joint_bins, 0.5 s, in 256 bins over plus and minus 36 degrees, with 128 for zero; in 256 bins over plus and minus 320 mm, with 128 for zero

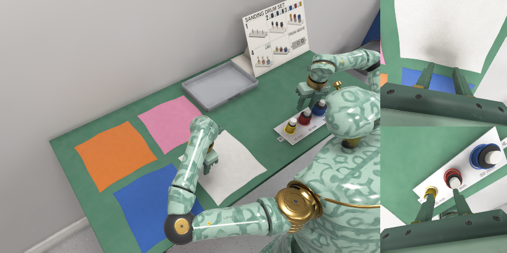R joints 130 50 -82 127 -109 124 -120, 425 -187 118, 0 0 -100, -39 -92 0, 41. L joints 110 69 -70 123 152 -136 16, 459 313 75, 0 -1 -100, -100 0 0, 42. Torso joints 131. Base. Camera 27 675 958, 53 -38 -76, -58 -82 0

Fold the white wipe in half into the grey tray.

116 75 135 103 119 126 226 95 124 128 129 129 123 131 127 97 128 128 128 128
